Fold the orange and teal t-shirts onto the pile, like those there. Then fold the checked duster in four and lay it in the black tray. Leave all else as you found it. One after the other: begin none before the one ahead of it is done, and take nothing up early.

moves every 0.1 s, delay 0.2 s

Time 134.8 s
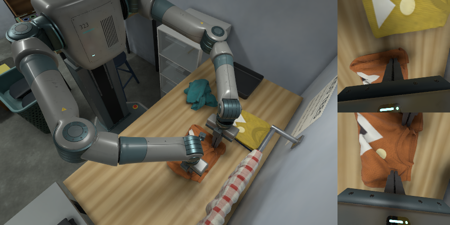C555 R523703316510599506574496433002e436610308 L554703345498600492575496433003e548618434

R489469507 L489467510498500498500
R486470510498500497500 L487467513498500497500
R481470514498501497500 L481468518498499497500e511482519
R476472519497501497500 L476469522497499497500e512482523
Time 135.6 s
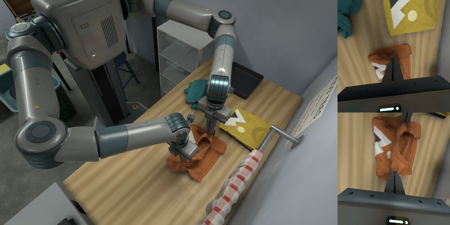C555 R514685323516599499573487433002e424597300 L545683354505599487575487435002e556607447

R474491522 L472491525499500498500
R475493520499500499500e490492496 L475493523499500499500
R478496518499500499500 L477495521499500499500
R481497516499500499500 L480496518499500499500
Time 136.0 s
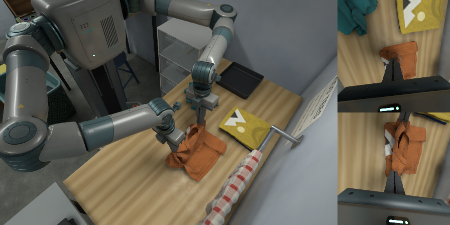C555 R504680331520598496573483433002e417593297 L534678364508598484574483435002e559605454

R487498511 L486498512
L493499506
hold
hold
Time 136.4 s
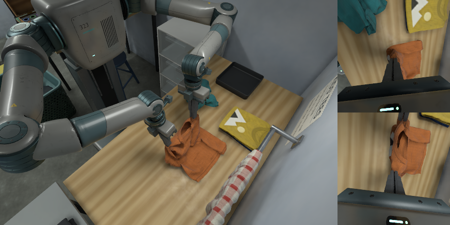C555 R498679337521598495572481434002e415591296 L527677370510598482574481435002e560605457

hold
L499499501
hold
R499499502 L498499502
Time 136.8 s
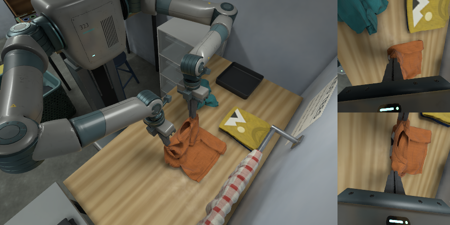C555 R497679337521598495572482434002e414591296 L527677370509598483574481435002e560605457

R494500506499500499500 L493499506e500497500
R488500511 L486500512499500499500
R481501516498501498500 L480501517498500498500
R478502518 L476502521
R475504521498501498500 L474504523498499498500
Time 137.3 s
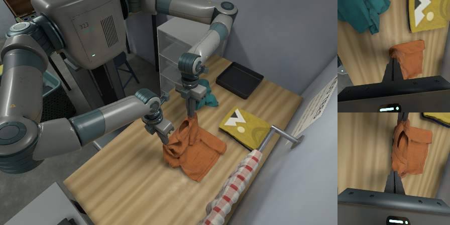C555 R495679339521598495572480434002e414591296 L524677373510598482574481435002e560604458

R474505522498501498500 L472506525498499498500
R471508524498501497500 L469509527498500497500
R470511525498500497500 L467513528498500497500
R469517526498500497500e501518501 L467518529498500497500
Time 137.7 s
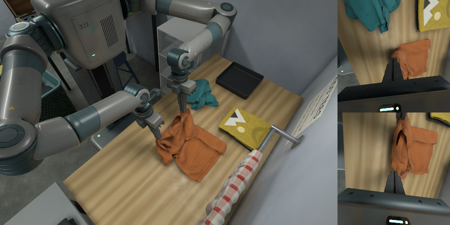C555 R487681346524597492571477433002e412593295 L516679380513597479574477437002e560606460

R471521525497500497500 L468523527498500497500
R474524521497501497500 L473527524498500497500
R479525517497501497500 L478528520498500498500
R484525513498500497500 L483528515498499498500
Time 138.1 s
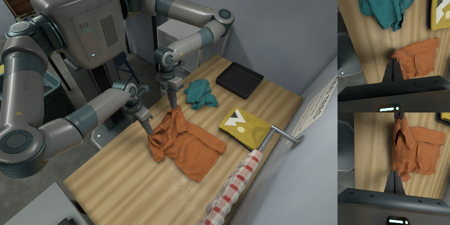C555 R477687355528595489570472434002e412599295 L505685390517596477573472437002e559613459

R487525510498500498500 L487528512498500498500e493525500
R490524507498500498500 L490527508498500497500e494523500
R492522505498501498500 L493524507498500498500e494520502
R496515503 L495516505e496513502
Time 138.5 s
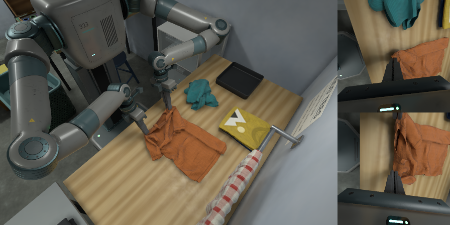C555 R471696359531594486568468434002e413609296 L499695395519595474572468438002e557623459

R498508502499500499500
hold
R499499501
hold
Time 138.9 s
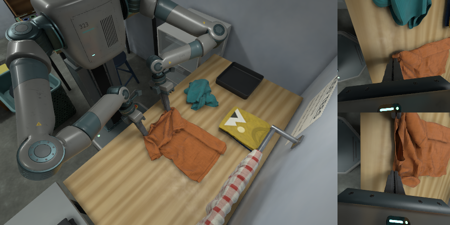C555 R470701360532593484567466435002e413615297 L498701397521594473572467439002e555628459

hold
hold
hold
hold
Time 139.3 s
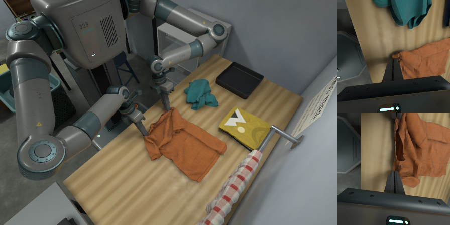C555 R470701360532593484568466435002e413616297 L498701397521594473572467439002e555628459

hold
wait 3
R498500502500500500528 L498500502499500499527
R496500504 L496500503
R494499505 L494500505
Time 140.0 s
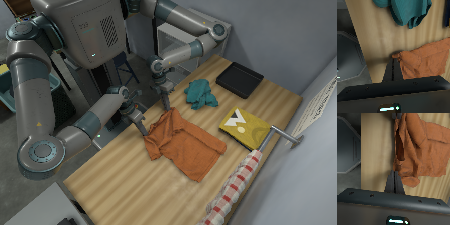C555 R470701360532593484568466435002e413616297 L498701397521594473572467439007e555628459

R494499505 L494499505500500500500
hold
R496500504 L496499503
R491500509e504502502 L491500507
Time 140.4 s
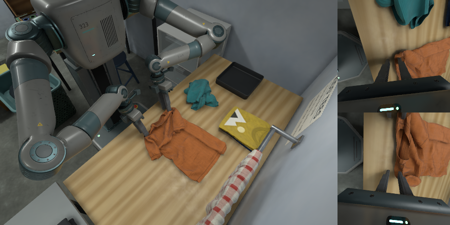C555 R468701361532593484568466435030e413616298 L496701398521594472572466439029e555630459

R484499514500500500503 L486500512500500500504
R484494514501500502500 L486495513501500501500
R487487509503500504509 L491488510503500503507
R493473503504499507500 L497473506505500506500
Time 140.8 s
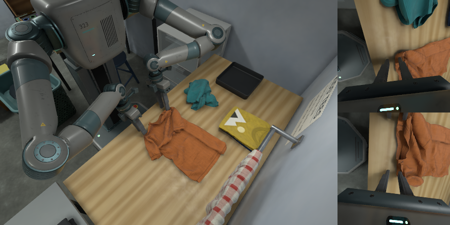C555 R465701365532593485568466435033e415618298 L493701401521594472572466439033e554631458

R496460498505499509500 L503460503507501508500
R500453494506499510500e495445491 L507454500508501508500
R502454490506499510500 L511455498508501508500
R504459485505499509500 L513461495507501507500
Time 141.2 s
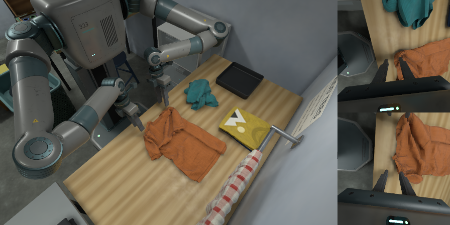C555 R463692365525596489571475434041e415611297 L493692402514596478573475437040e556626458

R506465482505499508500 L515465493506501506500
R507471482504500507500 L515471492506500505500
R507477483503500506500 L514476493505500504500
R504485489 L509485495
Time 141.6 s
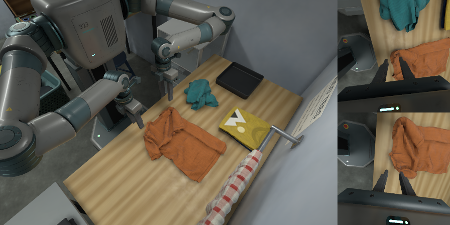C555 R464678360514599496573487433041e410594294 L498678401506599486574486434040e560611461

hold
hold
R499500500500500500500
hold
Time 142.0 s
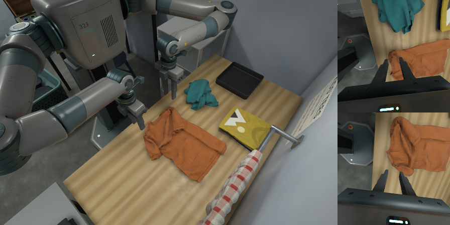C555 R466673356510599498574491433041e407588293 L501673399503599490575491434040e561606462

hold
R501509501500498501500 L501508499501501500500
R503520501500496502500e507511501 L502518497502502501496
R505533501500494504500e513519503 L504530494504503501500
R507540501500492504497e516524505 L505536492505504501500e497518494
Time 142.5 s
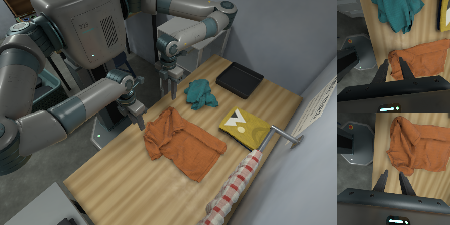C555 R466674356510600498574492434041e407589293 L501674399503599490574491434040e561606462

R507545501500491505500e517528506 L505539492505505501500e495520492
R507545501501491504500e516528507 L505539492504505501496e495518493
R505541501501492504500 L503535493504504501500
R504533501500494503500 L503529494503503501500
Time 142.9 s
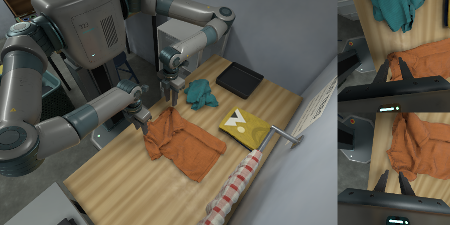C555 R468687356504600499580496440038e412596295 L503686396502600496572496430036e560612460

R502520501 L502518496
hold
R499502501500499500500
hold
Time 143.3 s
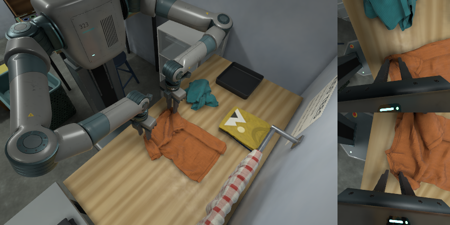C555 R470700356500600500585500447038e417604297 L504697394500600500569500427032e558617458

hold
hold
R501501500 L501501501
R502503500 L503503502
R503506501 L504505503
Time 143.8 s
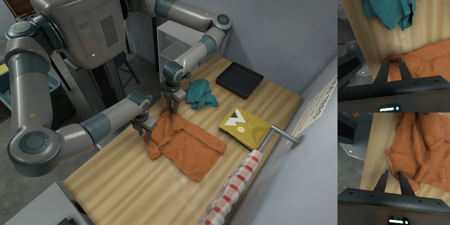C555 R470700356500600500585500448038e417604297 L504697393500600500569500427032e558618458

R503506501 L504506503501501500500
R503504500 L502504503
hold
R500500500
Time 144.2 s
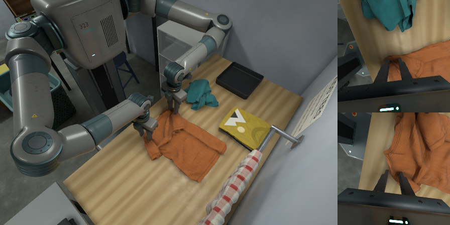C555 R471702356500600500585500448038e418606297 L505699394500600500569500427032e558618459

hold
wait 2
R499500501 L500500500
R499501501 L500501500
L500502500
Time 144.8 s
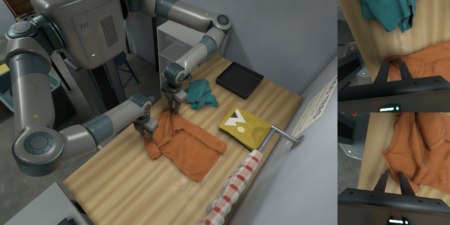C555 R472703356500600500585500448038e418606298 L506699394500600501568501427032e558619459

R499501501 L499502501
R500501501 L499502501
L499502501
hold
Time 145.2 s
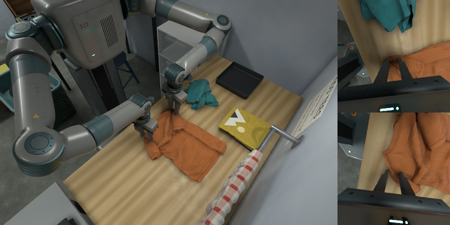C555 R472703356500600500585500448038e418606298 L506700394500600501568501427032e558619459

R499500500 L499501500
L499501500
R499501500 L499502501
L499502501
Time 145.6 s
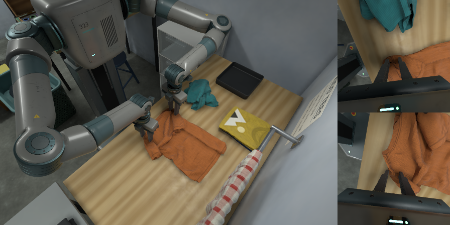C555 R472704356500600500585500448038e418607298 L506701394500600501568501427032e558620459

L500502501
R501500500 L500502500
R502500499500501500494 L500501500500500500495
R502500499
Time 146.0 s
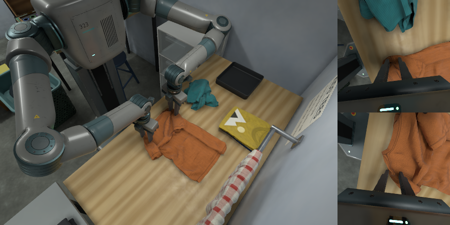C555 R472704356500600500585500448038e418607298 L506702394500600501568501427032e558620459

R503500499500500500490 L499500501500500500490
R503500499
R503501498500500500495 L499501501499500499490
R503501498 L499500501499500499496
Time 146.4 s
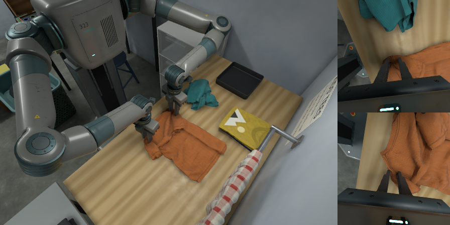C555 R473704356500600500585500447026e418607298 L506702394500600501568501427027e558620459

R503501498500500500494 L499500501500500500490
L500500500500500500496
R502500498500500500495 L500501500500500500497
R503501498
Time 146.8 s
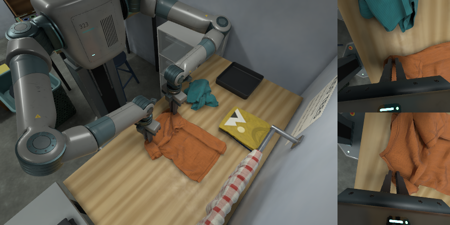C555 R474704355500600500585500447015e419607298 L505702395500600500568500427012e558621460

R502501498500500500495 L499501501500500500495
R501501499500500500495 L499501500
hold
L500501500
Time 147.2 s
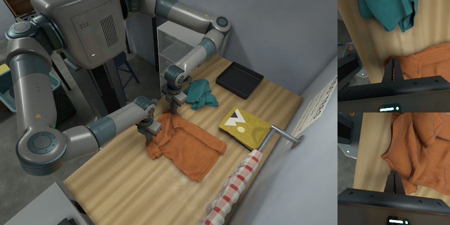C555 R475704354500600500585500447003e419607298 L506703394500600500568500427004e558621460

hold
hold
L499501501
hold
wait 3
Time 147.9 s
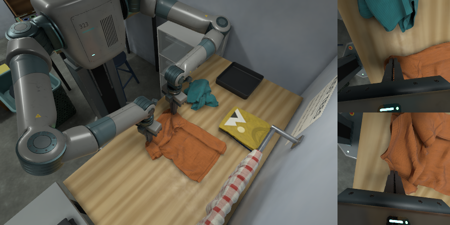C555 R475704354500600500585500447003e419607298 L506703394500600500568500427004e558621460

hold
hold
hold
hold
L499502500
hold
L499501500
hold
hold
hold
hold
hold
hold
hold
hold
hold
L500501501
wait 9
L499502500
hold
L499501501
hold
hold
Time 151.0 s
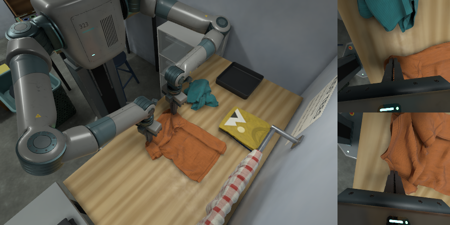C555 R475704354500600500585500447003e419607298 L506703394500600500568500427004e557621460

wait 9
L499502500
hold
L499501500
hold
hold
R499493500 L500492500500497500500
R498485499500501500500 L502483498500494500500
R497478497 L503475497500492500500
R497474497499502499500 L503472496500491500500
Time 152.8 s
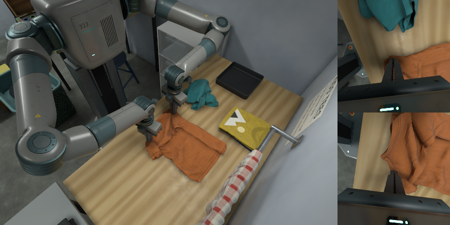C555 R475703354500600500585500447003e419607298 L506702394500600500569500428003e558621460

R497473497499502499500 L503471496500490500500
R498473497 L504471496500489500500
R499473496500502500500 L505471494500487499500
R499472495500503500500 L506472494499485499500
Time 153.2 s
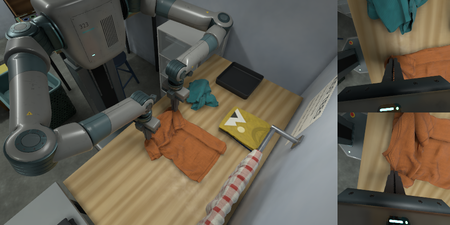C555 R474695353501600500584499445003e417602297 L507693393500600500577500436003e559617459

R500472495499503499500 L506472493499482499500
R500471494499503499500e495479498 L507471493499480500500e501492499
R502470493499503499500 L508470493499479500500e502485499
R503470492499503499500 L509470492498478500500e502481499
